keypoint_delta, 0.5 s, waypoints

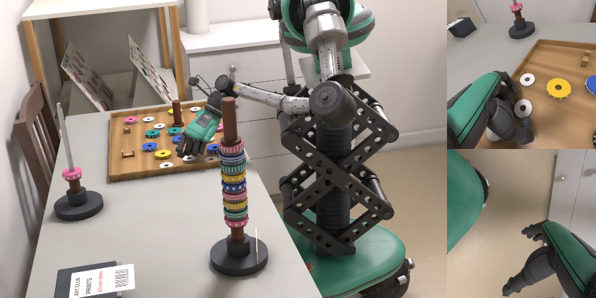R 286 942 2113, 69 70 -18, -59 68 43, 96, tips 15 -12 123, 21 106 124, 4 106 125, -13 107 122, -28 104 102. L -148 676 1476, -31 93 18, 52 0 86, 30, tips 16 -15 107, 16 -78 107, 6 -44 74, -10 -40 66, -21 -39 60. Base. Camera 1460, -3 41 91, 100 7 0

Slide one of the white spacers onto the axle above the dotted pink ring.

R500500500t500500500i500500500r500500500 L499527500494500490505500510t501492499i501509500m500500500r500499500l500499500 B500500500
